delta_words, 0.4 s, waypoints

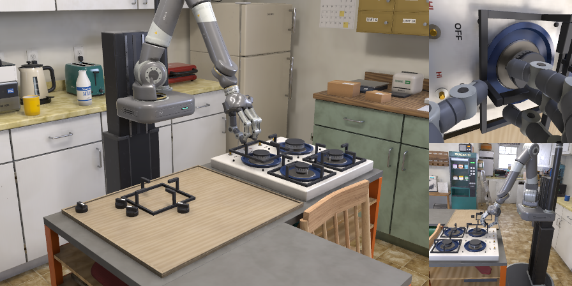R 126 522 1767, 31 90 -30, 62 -43 -66, 41, tips 0 -26 175, 30 15 175, 0 38 180, -30 14 175. Base. Camera 645, 0 30 96, 100 0 0

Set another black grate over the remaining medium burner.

R down 14 tipnear 1 tipright 1 close 15t500516495i500501500m500473492r500501500
